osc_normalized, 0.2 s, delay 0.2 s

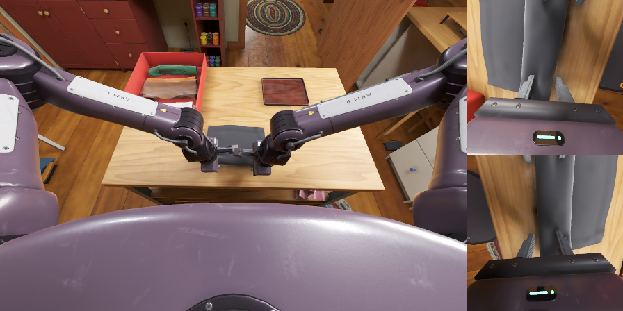R 371 -78 26, 30 14 -94, 95 0 30, 43. L 384 64 25, 31 -14 -94, -95 -1 -31, 43. Base. Head 0 63. Camera 98 0 604, 46 0 -89, 0 -100 0

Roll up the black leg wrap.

[-0.007, 0.001, -0.008, 0.000, 0.000, 0.000, 0.30, -0.008, -0.001, -0.005, 0.000, 0.000, 0.000, 0.29, 0.000, 0.000, 0.000, 0.000, 0.000]
